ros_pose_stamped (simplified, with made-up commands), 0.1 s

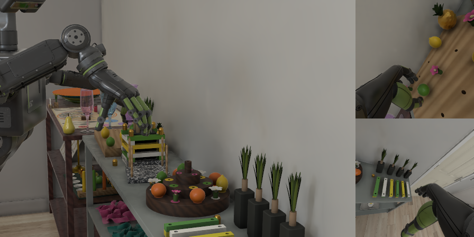R 432 -452 319, 0 0 -100, 98 -22 0, 96, tips 15 -12 123, 21 106 124, 4 106 125, -13 107 122, -28 104 102. L 327 736 88, 4 37 -93, -99 -10 -8, 44, tips 15 -18 124, 24 -76 126, 7 -77 125, -10 -40 66, -22 -39 59. Base. Camera 584 -1655 580, -2 98 -19, 100 2 1
right_pose: {position: {x: 0.4316, y: -0.4518, z: 0.3191}, orientation: {x: -0.781, y: -0.625, z: -0.001, w: 0.001}}
right_gripper: {position: 0.0960}
right_thumb: {thumb_x: 0.0150, thumb_y: -0.0120, thumb_z: 0.1231}
right_index: {index_x: 0.0211, index_y: 0.1056, index_z: 0.1242}
right_middle: {middle_x: 0.0040, middle_y: 0.1063, middle_z: 0.1253}
right_ring: {ring_x: -0.0125, ring_y: 0.1067, ring_z: 0.1216}
right_little: {little_x: -0.0281, little_y: 0.1044, little_z: 0.1022}
left_pose: {position: {x: 0.3268, y: 0.7362, z: 0.0883}, orientation: {x: -0.734, y: 0.652, z: 0.109, w: 0.152}}
left_gripper: {position: 0.0438}
left_thumb: {thumb_x: 0.0150, thumb_y: -0.0177, thumb_z: 0.1243}
left_index: {index_x: 0.0238, index_y: -0.0763, index_z: 0.1256}
left_middle: {middle_x: 0.0066, middle_y: -0.0765, middle_z: 0.1251}
left_ring: {ring_x: -0.0098, ring_y: -0.0404, ring_z: 0.0660}
left_little: {little_x: -0.0217, little_y: -0.0394, little_z: 0.0592}
base: {forward: 0.0000, left: 0.0000, turn_left: 0.000}

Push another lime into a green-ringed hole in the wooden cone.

left_pose: {position: {x: 0.3269, y: 0.7367, z: 0.0732}, orientation: {x: -0.735, y: 0.652, z: 0.108, w: 0.152}}
left_gripper: {position: 0.0437}
left_thumb: {thumb_x: 0.0148, thumb_y: -0.0178, thumb_z: 0.1243}
left_index: {index_x: 0.0238, index_y: -0.0762, index_z: 0.1256}
left_middle: {middle_x: 0.0067, middle_y: -0.0765, middle_z: 0.1251}
left_ring: {ring_x: -0.0098, ring_y: -0.0404, ring_z: 0.0662}
left_little: {little_x: -0.0216, little_y: -0.0395, little_z: 0.0593}
base: {forward: 0.0000, left: 0.0001, turn_left: 0.000}
